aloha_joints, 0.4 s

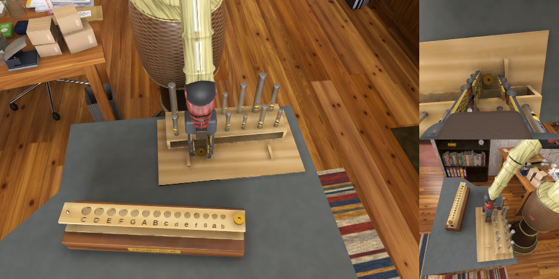R joints 22 32 40 87 0 21 4, 531 -200 30, 0 0 -100, -45 -89 0, 39. Torso joints 306. Camera 1012 -478 860, -49 32 -81, 52 85 2
[0.383, 0.553, 0.694, 1.516, 0.007, 0.369, 0.078, 0.30, 0.306]

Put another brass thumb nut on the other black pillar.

[0.383, 0.554, 0.694, 1.515, 0.007, 0.371, 0.078, 0.00, 0.306]
